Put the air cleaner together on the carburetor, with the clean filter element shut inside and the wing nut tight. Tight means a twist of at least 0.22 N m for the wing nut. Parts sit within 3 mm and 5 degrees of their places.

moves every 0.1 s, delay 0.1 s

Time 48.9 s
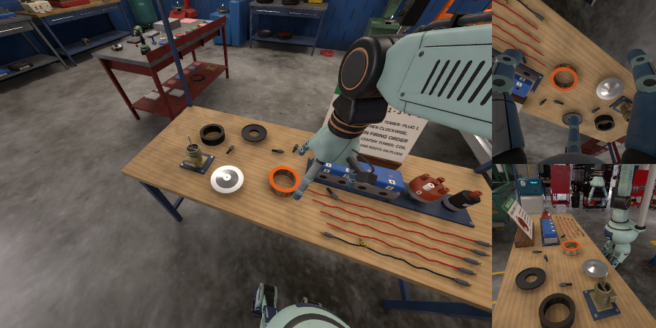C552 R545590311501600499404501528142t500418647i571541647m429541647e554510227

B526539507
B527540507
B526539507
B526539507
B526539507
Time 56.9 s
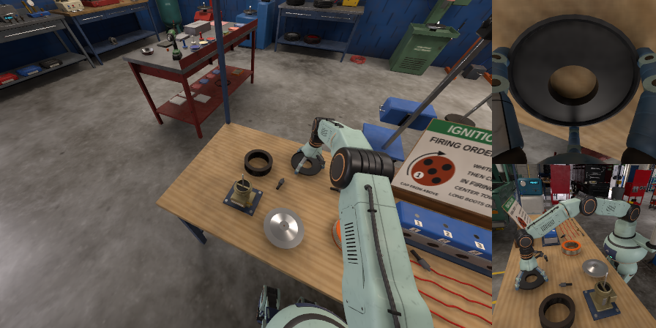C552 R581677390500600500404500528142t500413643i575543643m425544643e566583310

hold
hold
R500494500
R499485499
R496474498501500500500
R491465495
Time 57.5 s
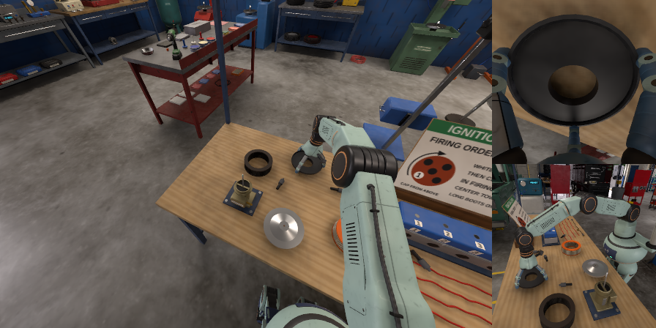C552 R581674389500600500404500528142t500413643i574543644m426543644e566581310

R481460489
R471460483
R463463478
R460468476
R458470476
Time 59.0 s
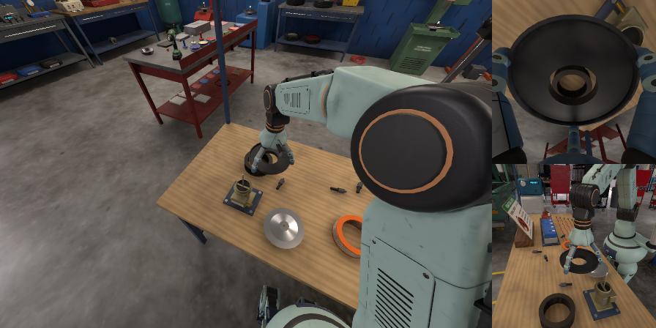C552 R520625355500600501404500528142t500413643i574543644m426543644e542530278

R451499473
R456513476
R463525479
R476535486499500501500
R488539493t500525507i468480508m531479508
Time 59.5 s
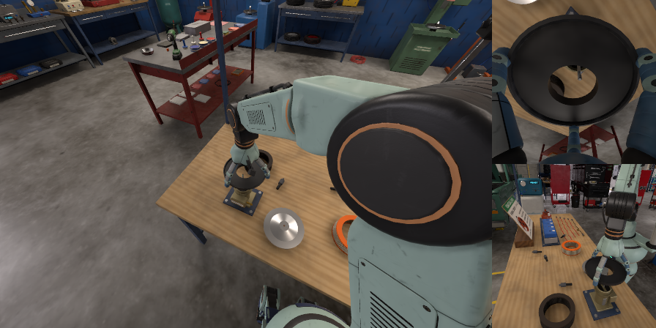C552 R497632342500600501404500528142t500413643i574543644m426543644e533527273

R496533498
R500522500
R501511500
hold
R500499500
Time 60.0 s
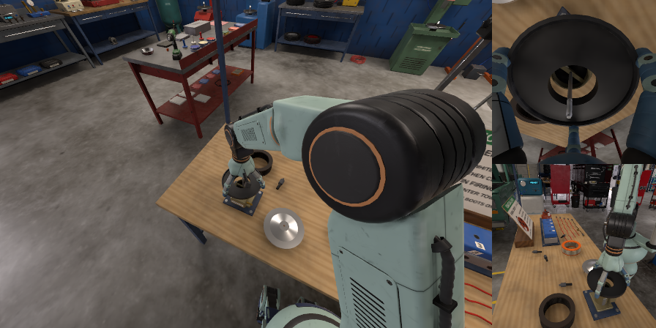C552 R496644341500600500404499528142t500413643i574543644m426543644e530532278

hold
R500500500
R502503499
R503505499
R503508499
R502510500
R501511500500500501500
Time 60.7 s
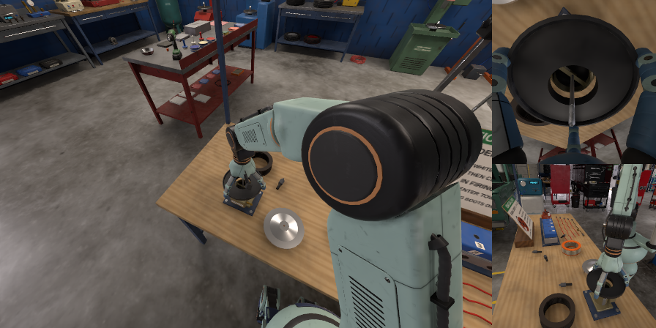C552 R497647341500600500404499528142t500413643i574543644m426543644e530533279

R500511500
R500509500
R500506500
Rt500526507i469480508m531480508
hold
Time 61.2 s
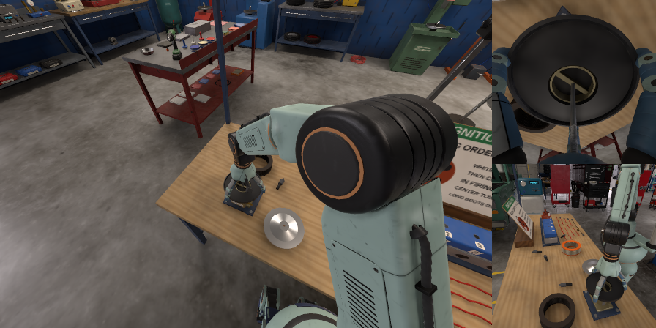C552 R497652341499600500404499528142t500413643i574543644m426543644e529535281

hold
R500501500t500513505i485490506m515490506
Rt500499500i500500501m500500501
Rt500498499i502501499m498501499
Rt500497498i503502498m497501498
Rt500490492i508505493m492504493
Rt500490492i510506491m490506491
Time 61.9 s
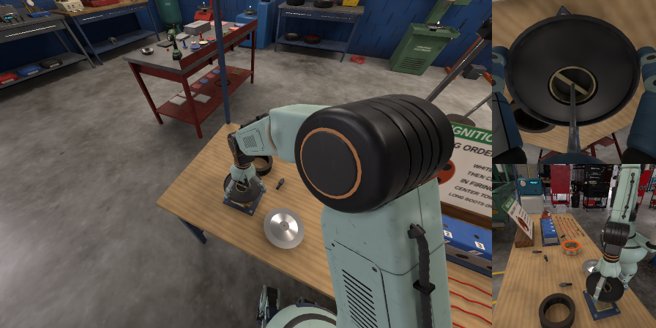C552 R497653341499600500404499528142t500409641i578545642m422545642e529535281

R500499500t500494496i506503495m494504495
Rt500503503i499499501m500500501
R500490500t500506505i497498503
R500475500t500506504i497498503m504498503
R502462499t500505503i497498503m505497504
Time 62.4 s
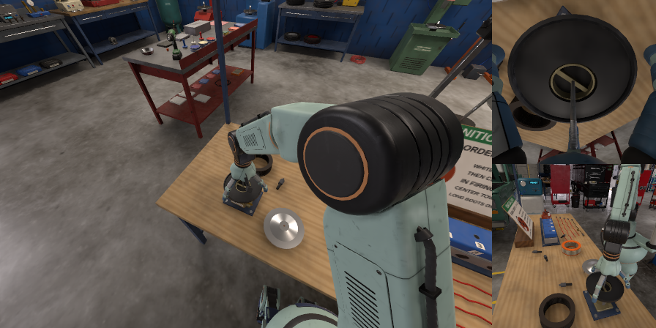C552 R497649341499600500404499528142t500405639i583548638m416548638e529534280

R505453497i496498503
R514453494t500503501i495497503m506497503
R525461490t500498500i499500501m501500501
R537473485t500501501i495497503m505497503
R544486482t500498500i501500500m498501500
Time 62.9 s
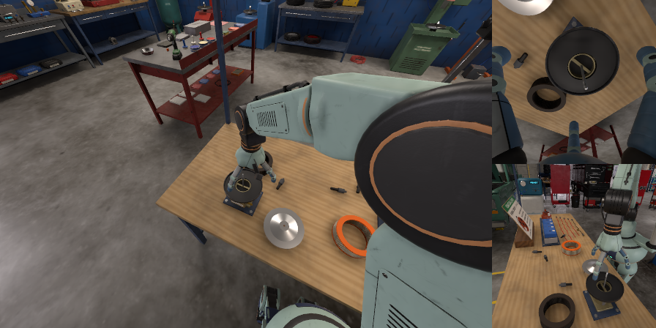C552 R505627338498600501404498528142t500408641i579545641m422545641e536524269

R547495481t500501501i501500500m499501500
R548499481i502501499m498501499
R548500481t500501500
R548501480500500498500
R549504480
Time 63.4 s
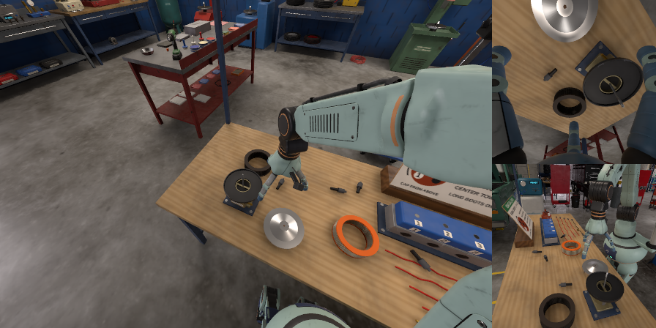C552 R531625327498600501404498528142t500409642i579545641m421545642e547516256

R548507481
R547511481
R546514481
R546516482
R545518482
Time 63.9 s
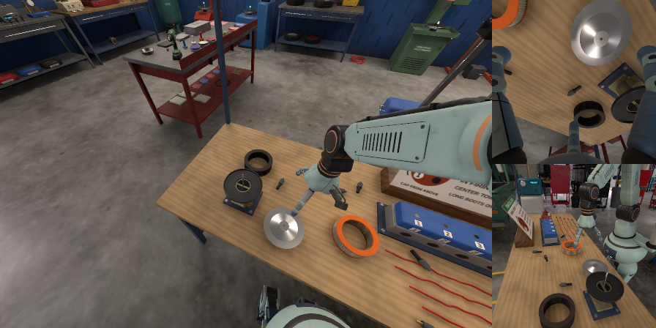C552 R556630316498600501404498528142t500409641i579545641m421545642e554514248

R545520482
R545520482499500498500
R545520482
R546520482
R545521482
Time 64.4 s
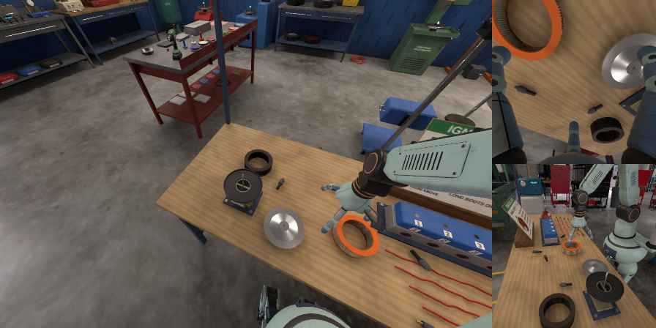C552 R581641306499600500404499527142t500409641i579545641m421545642e559514249

R545521483
R543523484500501498500
R540526485
R530526488
R520523492
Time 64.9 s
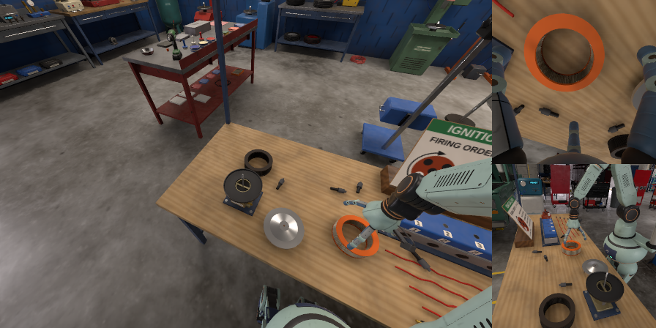C552 R603653297499600500404499528142t500409641i579545641m421545642e570519256

R510514497
hold
R500501500
hold
hold
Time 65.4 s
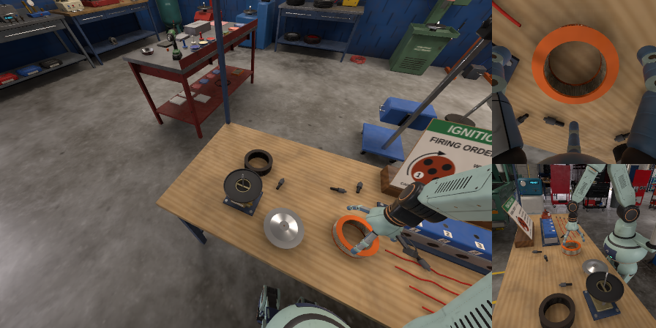C552 R607658295500600500404500528142t500409641i579545641m421545642e575522260

R500507501
R498517502
R498523502
R499525501
R500521500
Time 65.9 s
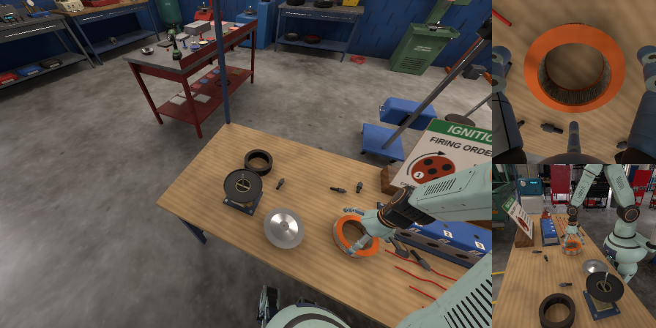C552 R606666296500600500404500528142t500409641i579545641m421545642e578525264

R500515500
R500508500
R500503500
hold
hold
Rt500502502i498499502m503498502
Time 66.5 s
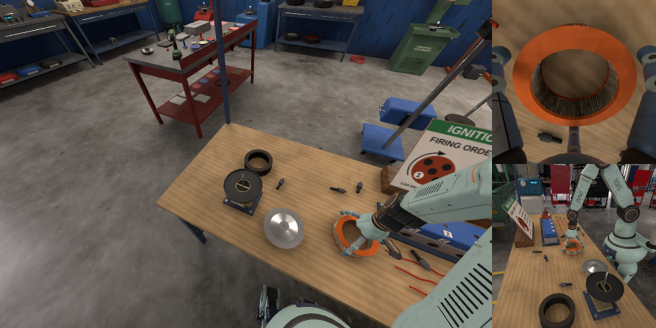C552 R606671296500600500404500528142t500409641i579545641m421545642e582529269

Rt500512505i489494505m511494505
Rt500512505i489494505m511494505
Rt500510503i490494503m509495503
Ri497499502m496503498
Rt500498500i487493505m512493505
Rt500508503i474485507m528484507
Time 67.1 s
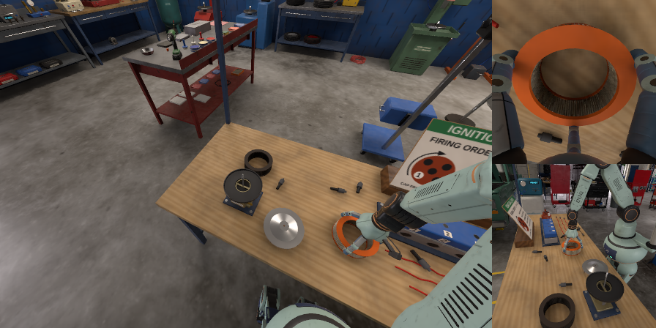C552 R606671296500600500404500528142t500420646i571541645m428541645e582529269

Rt500520505i461477505m542476506
Rt500523505i462480504m540479505
Rt500523505
hold
hold
R500493501
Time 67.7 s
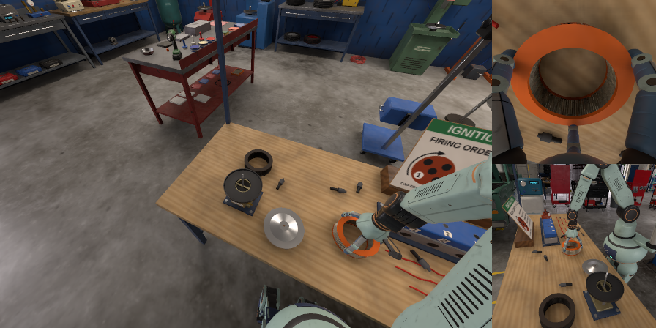C552 R606671296500600500404500528142t500419646i569538646m430538646e582529269

R499485501
R495476502
R490469503
R480465508
R469464512
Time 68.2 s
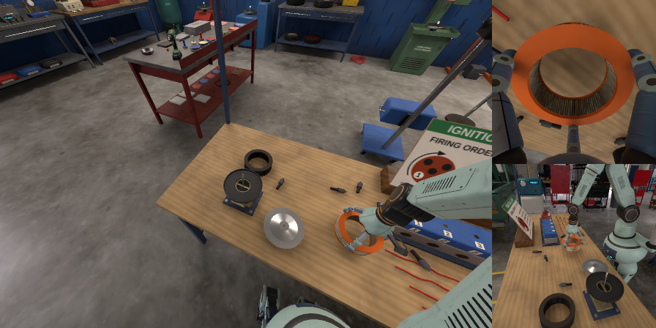C552 R601658298501600500404500528142t500418645i569538646m430538646e573522260

R461469515t500523505i463481504m538479504
R457473517
R456475518
R456476518
R455476518
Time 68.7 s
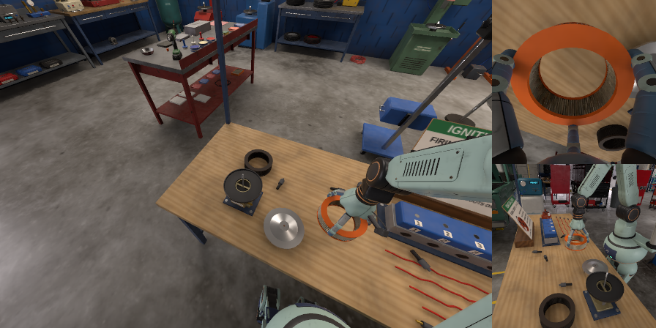C552 R582644306502600500404501528142t500418645i569538646m430538646e562516253

R456476518500499502500
R455475518
R456476518
R456476518i464481504m537479504
R454475519
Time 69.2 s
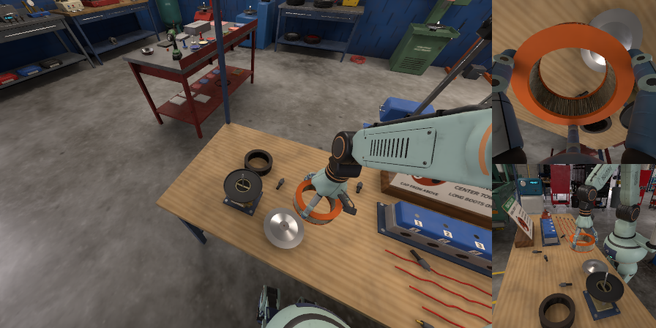C552 R558631316501600500404501528142t500418645i569538646m430538646e555514248

R454477519
R455480518
R453483519
R451487520
R450492520
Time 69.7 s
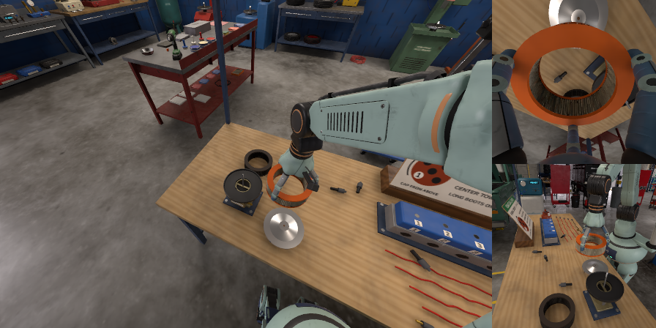C552 R533619326501600500404501528142t500418645i569537646m430538646e550514250

R451497520
R450500520
R452503520500500501500t500524506i465481505m536478505
R455513519
R460524516
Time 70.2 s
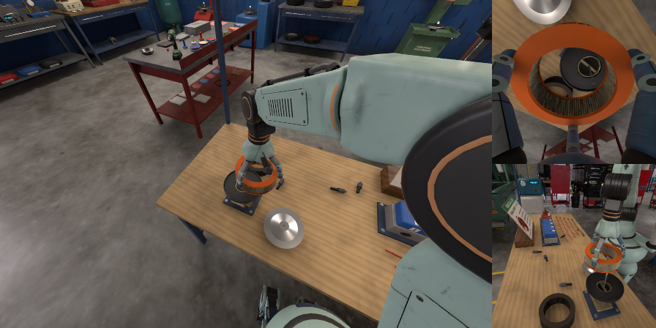C552 R506619337501600500404501528142t500418645i569537646m430538646e540520263

R474532510
R487537506
R496532502
R500522500i466481505
R501511500
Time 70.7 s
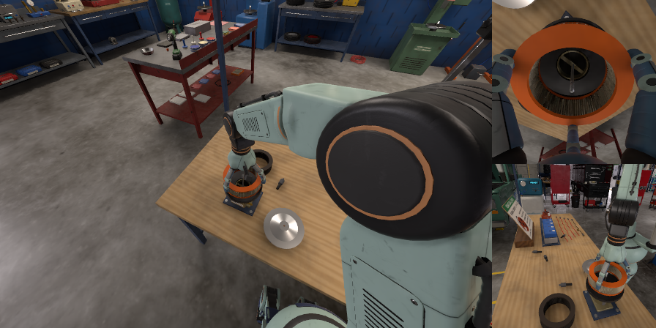C552 R496636341501600500404501528142t500418645i569537646m430537646e531529274

hold
hold
hold
R500502500500500501500
R500505500
R500508500t499525506i467481505m535478505
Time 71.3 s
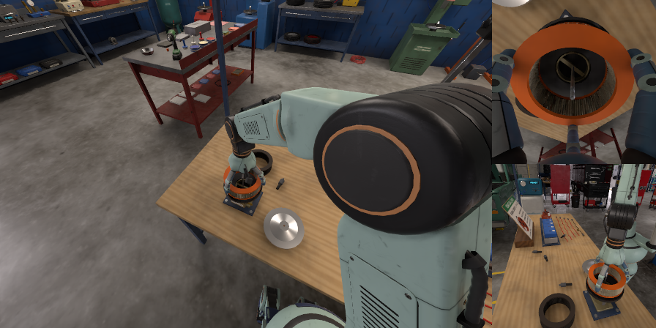C552 R497638341500600500404500528142t500418645i569537646m430537646e531530275

R500509500500500501500
R500507501
R500505500
R500503500
hold
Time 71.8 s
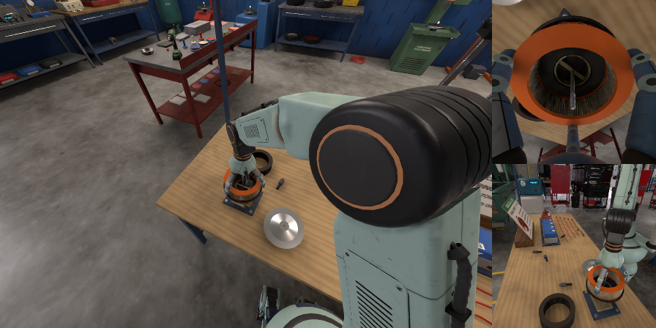C552 R497642341499600500404499528142t500418645i569537646m430537646e531531277

Rt499526506
hold
Rt499519505i476485505m526483505
Rt500506502i492495503m509494503
R500500500t500499500i501501500m499500500
Rt500497499i502502500m498501500
Rt500496498i504502499m496502499
Rt500490495i509507495m492507495
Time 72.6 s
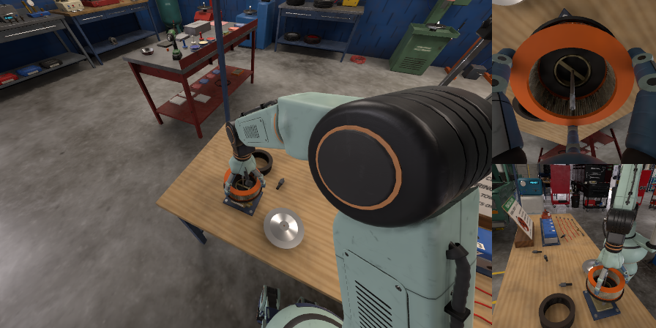C552 R497642341499600500404499528142t500415644i572539646m427539645e531531277

Rt500492496i508507495m492507495
Rt500497498i505505496m496505497
Ri501501498
Rt500502501i499500500m501500500
hold
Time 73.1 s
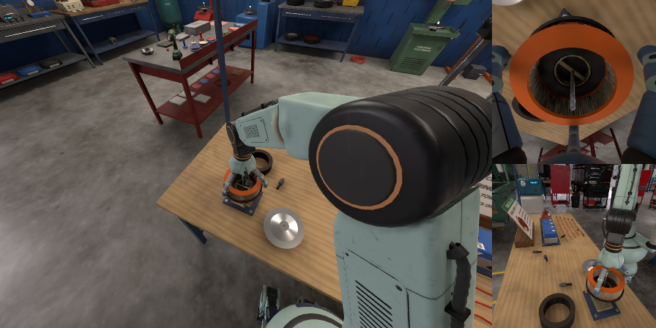C552 R497642341499600500404499528142t500408640i579545641m421546641e531531277

hold
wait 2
R501485499t500493495i506504495m494504495
R504469497
R513462488m495503496
R523465479
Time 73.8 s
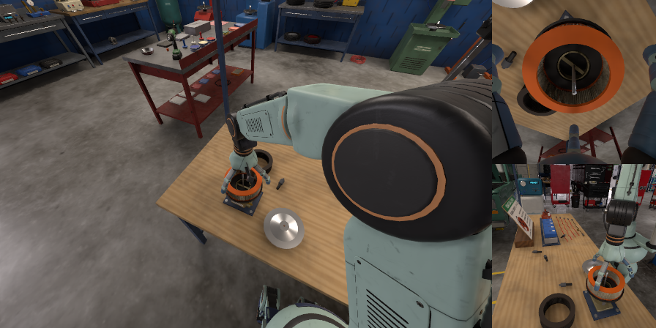C552 R498633340499600500404499528142t500403637i583548638m416549637e532528274

R533475471i501500499
R539488466
R540497465
R541500464
R541502464
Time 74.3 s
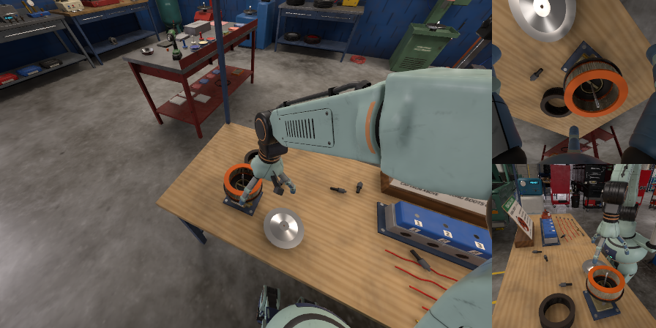C552 R517624323498600501404498528142t500402636i585549636m415549636e544517256

R541505463
R536517468499500498500
R531530473
R520543483
R511550491
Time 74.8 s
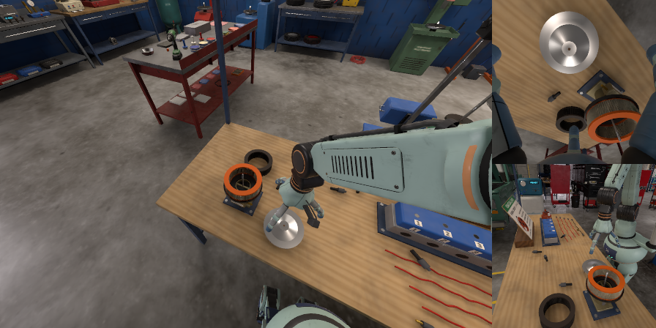C552 R536634306499600500404499528142t500402636i585549636m415549636e551512243

R504553497
R501550500
R500540500
R500528499
R500514499
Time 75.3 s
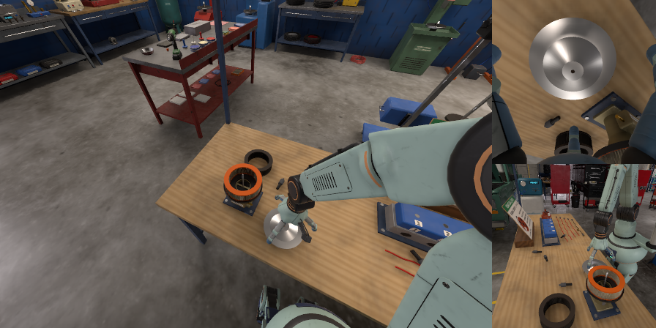C552 R537659304499600499404500527142t500402636i585549636m415549636e548519262

hold
hold
hold
R500507501
R501514502
R501520502
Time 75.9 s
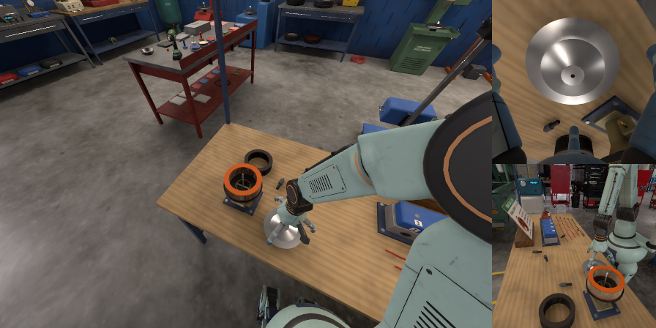C552 R537662305500600500404500527142t500402636i585549636m415549636e547522267

R500523500
R500522500501501499500
R500518500
R500512500
R500509500
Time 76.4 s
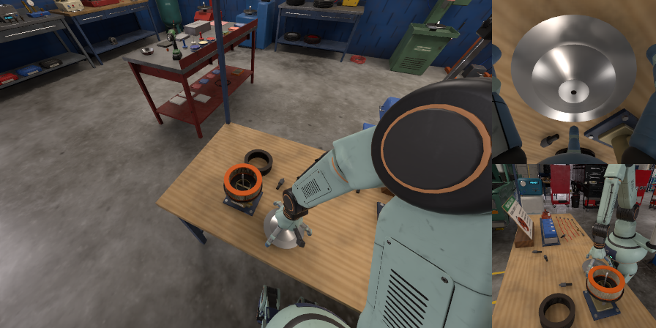C552 R538673305500600500404500528142t500402636i585549636m415549636e546528277

R500505500
hold
hold
Rt500506505i495497504m506497505
Rt500512508i490494508m511494508
